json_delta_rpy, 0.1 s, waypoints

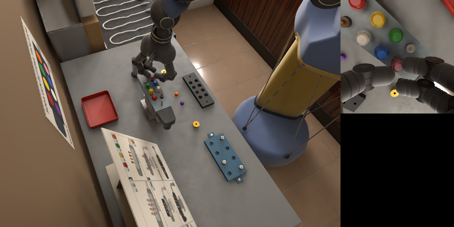R 513 -723 144, -1 -14 -99, -11 -98 14, 3, tips 0 -14 159, 15 14 160, -15 9 159. Base. Camera 992 -527 769, -49 -12 -86, -34 94 6

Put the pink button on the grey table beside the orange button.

{"arm": {"position": {"x": -2.6, "y": 2.0, "z": 13.6}, "rotation": {"roll": -0.2, "pitch": -0.2, "yaw": -0.9}, "grip": 0.00, "thumb": {"thumb_x": 0.0, "thumb_y": 3.3, "thumb_z": -1.9}, "index": {"index_x": 0.0, "index_y": -4.1, "index_z": -1.5}, "middle": {"middle_x": 0.0, "middle_y": -0.2, "middle_z": -0.1}}, "base": {"forward": -0.2, "left": -0.1, "turn_left": 0.0}}
